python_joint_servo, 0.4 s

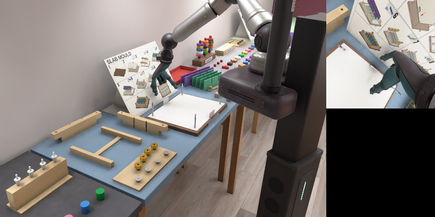R joints 24 69 46 87 116 -40 -162, 561 74 945, -38 -21 -90, 79 43 -44, 96, tips 15 -12 123, 23 102 126, 6 106 125, -10 40 67, -21 39 60. Torso joints 859. Base. Camera -552 928 1524, 72 -54 -44, -60 -80 1
arm.servo_j([0.422, 1.199, 0.805, 1.522, 2.027, -0.704, -2.833])
arm.gripper.move(0.096)
arm.move_thumb(0.015, -0.012, 0.123)
arm.move_index(0.023, 0.102, 0.126)
arm.move_middle(0.006, 0.106, 0.125)
arm.move_ring(-0.010, 0.040, 0.067)
arm.move_little(-0.021, 0.039, 0.060)
torso.move(0.859)
base.move(0.000, 0.000, 0.000)

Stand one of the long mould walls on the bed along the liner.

arm.servo_j([0.461, 1.116, 0.707, 1.626, 2.006, -0.576, -2.598])
arm.gripper.move(0.079)
arm.move_thumb(0.015, 0.006, 0.125)
arm.move_index(0.023, 0.092, 0.126)
arm.move_middle(0.006, 0.094, 0.125)
arm.move_ring(-0.010, 0.040, 0.066)
arm.move_little(-0.021, 0.039, 0.059)
torso.move(0.860)
